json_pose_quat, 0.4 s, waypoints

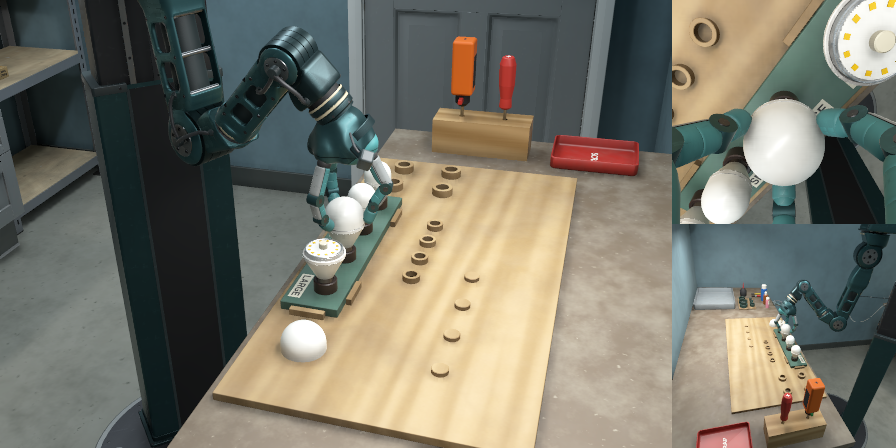R 362 155 104, 0 0 -100, -58 -81 0, 54, tips 0 -35 152, 30 17 152, -31 18 152. Base. Camera 1313 -286 642, -81 36 -47, 42 91 -3
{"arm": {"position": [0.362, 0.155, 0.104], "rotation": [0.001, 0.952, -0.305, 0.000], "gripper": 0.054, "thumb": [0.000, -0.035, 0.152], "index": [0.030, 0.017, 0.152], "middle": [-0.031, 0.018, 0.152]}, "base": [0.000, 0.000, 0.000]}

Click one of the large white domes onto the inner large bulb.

{"arm": {"position": [0.362, 0.155, 0.108], "gripper": 0.039, "thumb": [0.000, -0.031, 0.151], "index": [0.027, 0.015, 0.151], "middle": [-0.026, 0.015, 0.151]}, "base": [-0.001, 0.000, 0.000]}
